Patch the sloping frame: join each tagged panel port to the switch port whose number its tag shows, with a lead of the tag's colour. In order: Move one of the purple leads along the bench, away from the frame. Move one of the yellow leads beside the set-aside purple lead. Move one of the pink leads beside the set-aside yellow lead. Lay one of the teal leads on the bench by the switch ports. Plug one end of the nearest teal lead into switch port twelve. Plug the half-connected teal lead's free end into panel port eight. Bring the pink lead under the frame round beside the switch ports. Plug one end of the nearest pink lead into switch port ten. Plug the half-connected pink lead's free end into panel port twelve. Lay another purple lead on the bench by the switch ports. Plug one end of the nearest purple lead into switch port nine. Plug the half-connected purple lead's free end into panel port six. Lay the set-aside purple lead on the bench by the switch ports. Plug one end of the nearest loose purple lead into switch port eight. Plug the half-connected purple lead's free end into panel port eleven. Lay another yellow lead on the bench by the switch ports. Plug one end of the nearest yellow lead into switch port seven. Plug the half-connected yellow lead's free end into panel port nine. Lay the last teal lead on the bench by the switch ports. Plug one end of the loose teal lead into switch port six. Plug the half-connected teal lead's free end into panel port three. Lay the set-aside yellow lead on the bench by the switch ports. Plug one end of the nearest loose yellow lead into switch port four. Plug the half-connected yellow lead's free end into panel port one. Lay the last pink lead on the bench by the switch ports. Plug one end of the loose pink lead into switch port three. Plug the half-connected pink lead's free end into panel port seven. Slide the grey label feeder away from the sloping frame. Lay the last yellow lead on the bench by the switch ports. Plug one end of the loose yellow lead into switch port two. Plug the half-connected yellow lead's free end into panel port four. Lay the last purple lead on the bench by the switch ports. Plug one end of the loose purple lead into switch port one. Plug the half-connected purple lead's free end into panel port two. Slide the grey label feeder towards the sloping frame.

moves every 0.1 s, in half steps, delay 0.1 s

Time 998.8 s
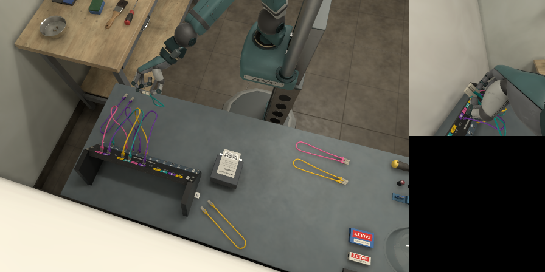C568 R443707371486558420401501517012t517528607i517564608m506545563e545651461

B491500500
B492500500
B494500500
Rt499505497 B495500500
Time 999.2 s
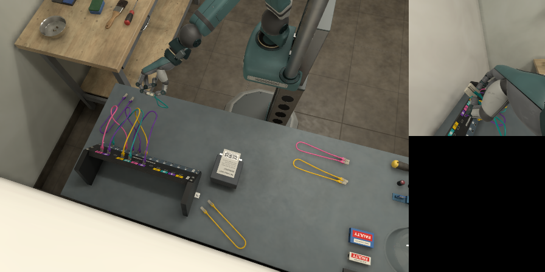C568 R447707370486558420401501517012t517528607i517564608m506545563e549651460

hold
hold
B499500500
B498500500
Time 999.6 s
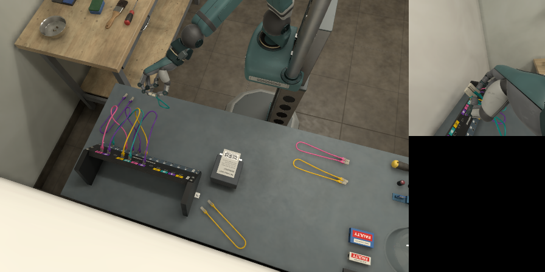C568 R448707369486558420401501517012t517528607i517564608m506545563e550651459

B496500500
B494500500
B493500500
B492500500
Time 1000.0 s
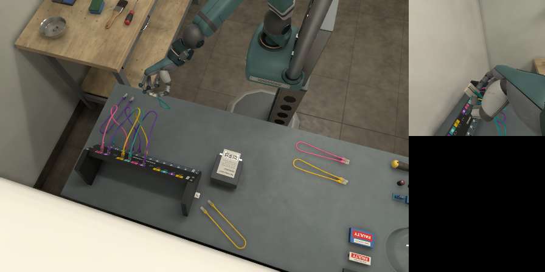C568 R449707369487558420401501517012t517528607i517564608m506545563e552651459

B491500500
B490500500
B489500500
B489500500
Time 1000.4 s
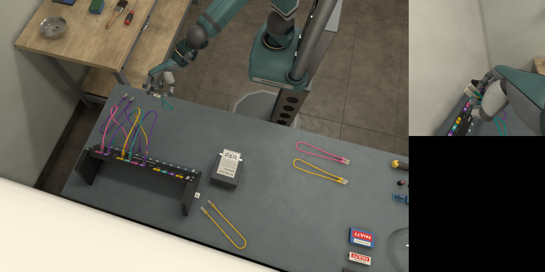C568 R452707368486558420401501517012t517528607i517564608m506545563e555651458

B489500500
B490500500
B491500501
B492500501
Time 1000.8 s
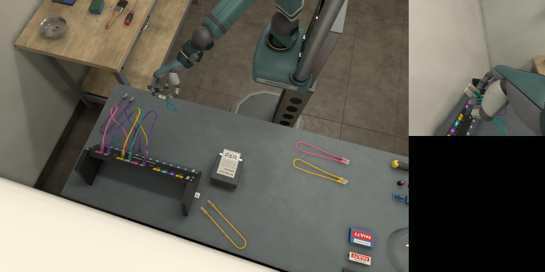C568 R457707367486558420401501517012t517528607i517564608m506545563e559651456

B493500500
B494500500
B495500500
hold
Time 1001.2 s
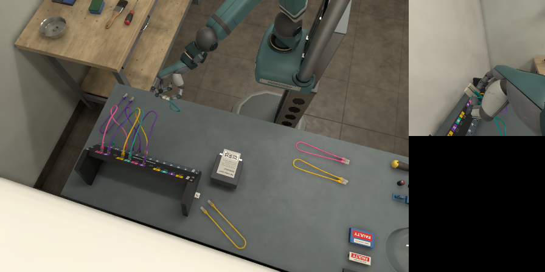C568 R460707365487558420401501517012t517528607i517564608m506545563e562651455

hold
B499500500
B497500500
B495500500
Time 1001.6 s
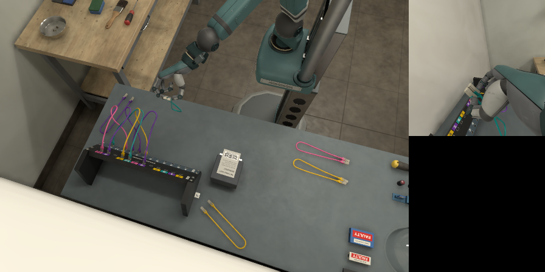C568 R461707365487558420401501517012t517528607i517564608m506545563e563651455

B494500500
B493500500
B492500500
B491500500
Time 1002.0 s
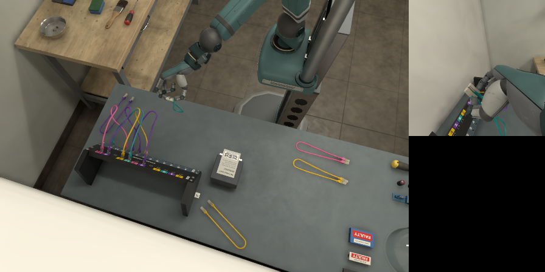C568 R463707364487558420401501517012t517528607i517564608m506545563e565651454

B490500500
B489500500
B489500500
B489500500
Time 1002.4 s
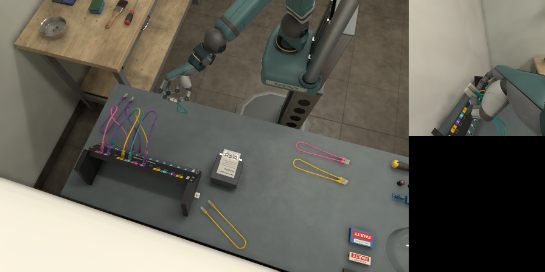C568 R467707363487558420401501517012t517528607i517564608m506545563e569651453

B490500500
B491500500
B492500500
B493500500
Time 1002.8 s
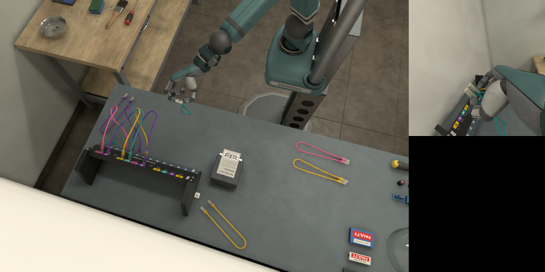C568 R471707362487558420401501517012t517528607i517564608m506545563e573651452

B494500500
B496500500
hold
hold
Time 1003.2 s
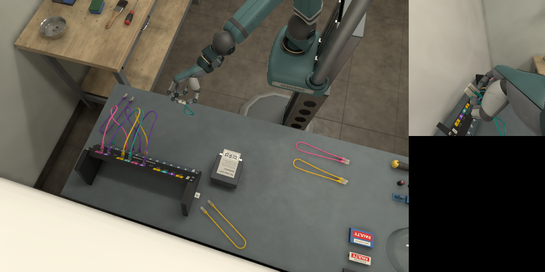C568 R474707361487558420401501517012t517528607i517564608m506545563e576651451

B499500500
B497500500
B495500500
B493500500
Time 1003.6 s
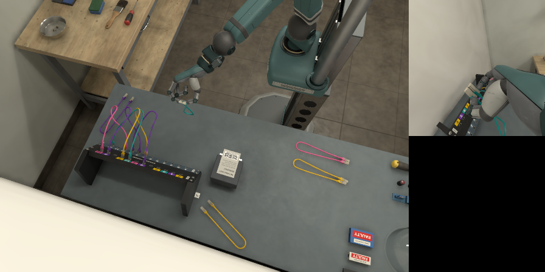C568 R474707361487558420401501517012t517528607i517564608m506545563e576651451

B492500500
B491500500
B491500500
B490500500
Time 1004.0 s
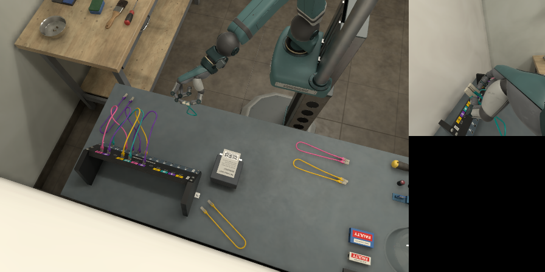C568 R477707360487558420401501517012t517528607i517564608m506545563e579651450

B489500500
B489500501
B490500501
B490500500
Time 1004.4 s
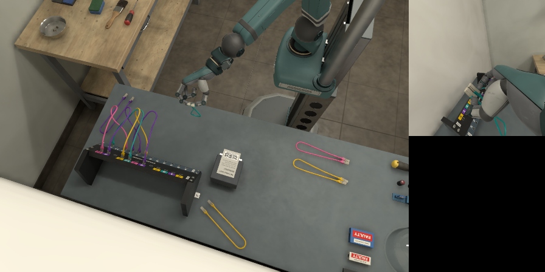C568 R481707359487558420401501517012t517528607i517564608m506545563e583651449

B491500500
B492500500
B493500500
B494500500
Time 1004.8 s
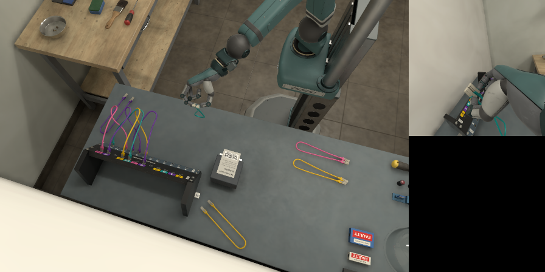C568 R485707357487558420401501517012t517528607i517564608m506545563e587651448

B496500500
hold
B499500500
B497500500
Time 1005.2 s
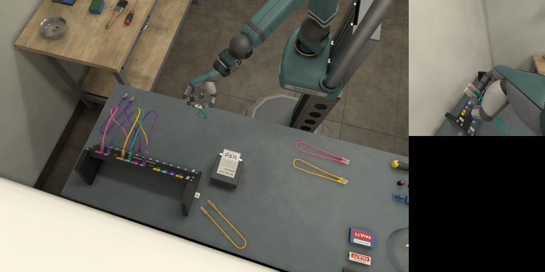C568 R487707357487558420401501517012t517528607i517564608m506545563e589651447

B495500500
B493500500
B491500500
B491500500
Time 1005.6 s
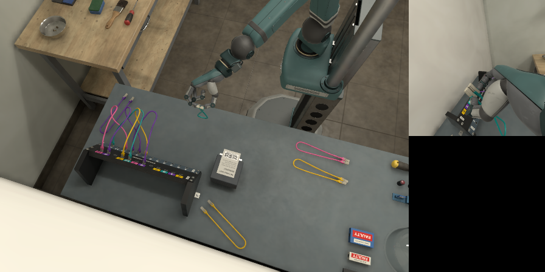C568 R488707356487558420401501517012t517528607i517564608m506545563e590651447

B492500500
B494500500
B496500500
hold
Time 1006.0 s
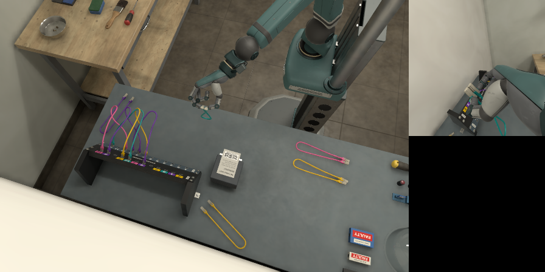C568 R491707355487558420401501517012t517528607i517564608m506545563e593651446

hold
hold
hold
hold
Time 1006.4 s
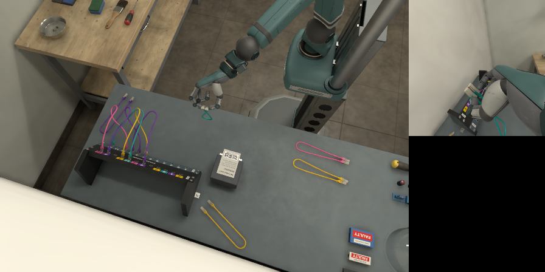C568 R492707355487558420401501517012t517528607i517564608m506545563e594651445

R495510509500502500500
R490520520500504500500
R482532533500506500500
R476542542500508500500
R469554552500512500500
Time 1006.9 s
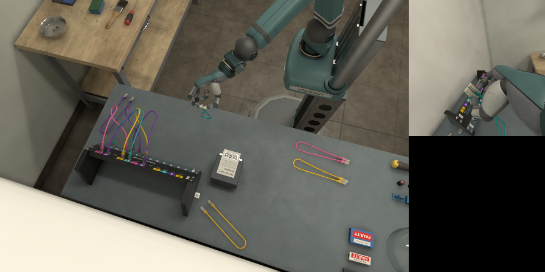C568 R490711359485558420402501519012t517528607i517564608m506545563e593651445

R465564563500514500500
R462570569500514500500
R461572572500516500500
R459572572500516500500
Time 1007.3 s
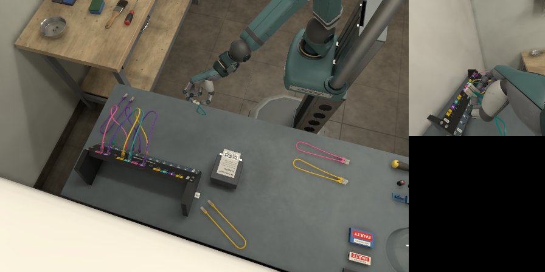C568 R483724370478558422404501528012t517528607i517564608m506545563e588652445

R457572573500516500500
R458574575500516500500
R460574574500516500500
R459574572500516500500
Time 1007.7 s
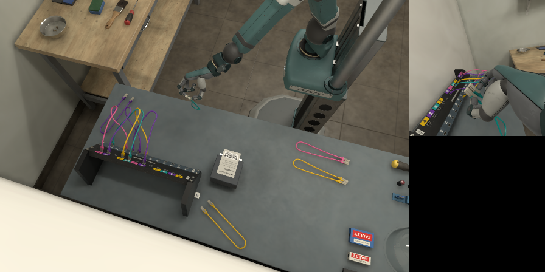C568 R474739385469558425408501538012t517528607i517564608m506545563e580655444

R459574568500514500500
R463584548502510499500
R468590522
R476594496
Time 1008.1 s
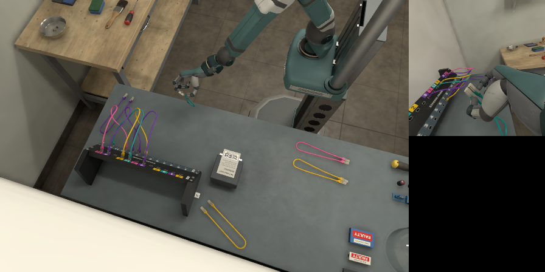C568 R466755397462558428412501547012t517528607i517564608m506545563e567662443

R481592478500498500500
R483590464500494500500
R482586458501494502500
R480578452498494501500
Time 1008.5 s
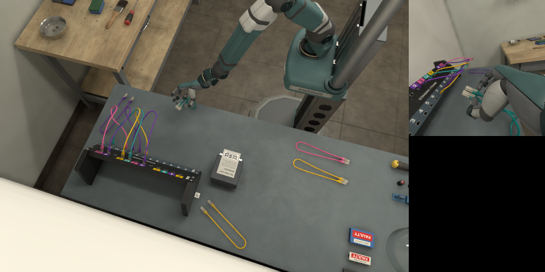C568 R461774393464559428411501546012t516528607i518564608m506545563e554673437

R476572449498494501500
R474568446500492500500
R476566445500492500500
R477566447500494500500
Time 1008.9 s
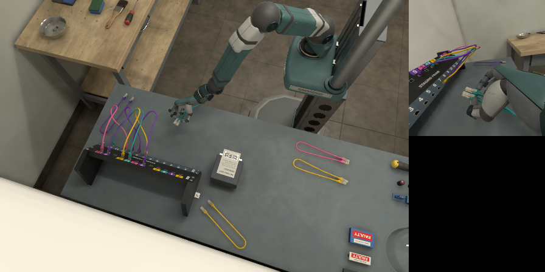C568 R456790382467558426409501541012t516528607i518564608m506545563e544688430

R478564448500494500500
R480558457500494500500
R484550466
R488540475
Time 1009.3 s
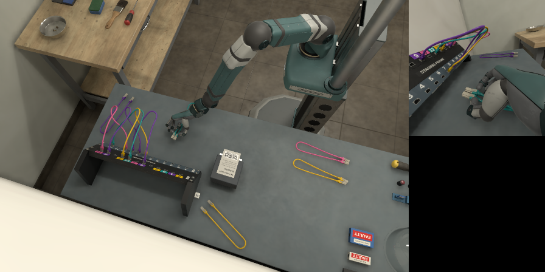C568 R452804372471559424407501537012t516528607i518564608m506545563e539702424

R491530482501498502500
R494526487501498502500
R496522491
R498514496
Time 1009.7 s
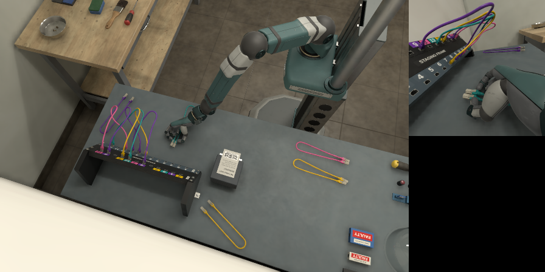C568 R450811367472559424406500535012t516528607i518564608m506545563e537710421

Rt501507497i502491497
hold
hold
hold
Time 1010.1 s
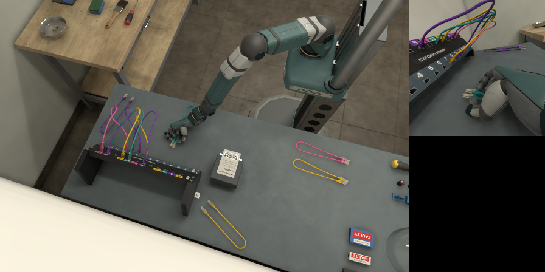C568 R450812367472558424406500535012t518528607i518564608m506545563e537711421

R499502498
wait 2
R500502500
hold
R500500500
hold
Rt500508497
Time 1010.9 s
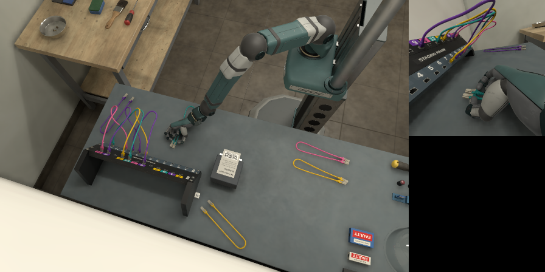C568 R450812367472558424406500535011t518528607i519564608m506545563e537711421

Ri501491496
R500500500
hold
hold
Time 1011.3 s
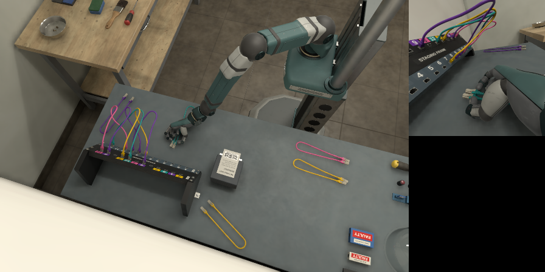C568 R450812367472559424406501535011t518528607i518564608m506545563e537711421

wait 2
R500504500t499505497i500494497m500500502
R499508498t499499500i499502499m500499507
Rt498495499i498507499m500499507
Rt498493501i499508500m500500507
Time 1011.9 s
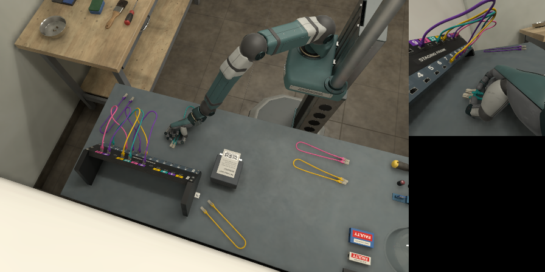C568 R450812366472558424406500535012t518528607i517565608m506544566e537711421

R500504500t499493501i499508500m500500505
Rt500497500i500503500m500500505
Rt500500499i500501500m500501506
R500502500m500501506
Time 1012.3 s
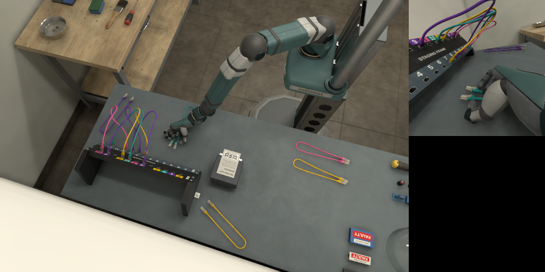C568 R450812367472559424406500535022t517521607i517573608m506543571e537712421

R502492504m500501507
R504480509496502500500m499501506
R507472528488508503500
R509472547481512507500m500501500
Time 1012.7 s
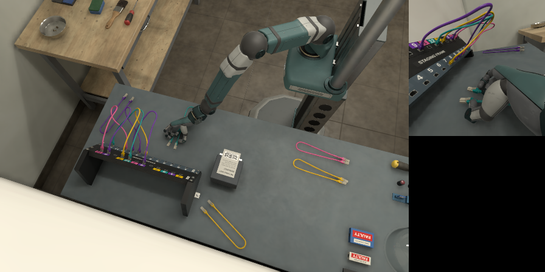C568 R450810368471558424407501536021t517522606i517573608m506543577e537709421

R508474558476516511500m500500499
R508478560473516513500m500500498
R504482551476514511500m500499497
R504488536484510508500
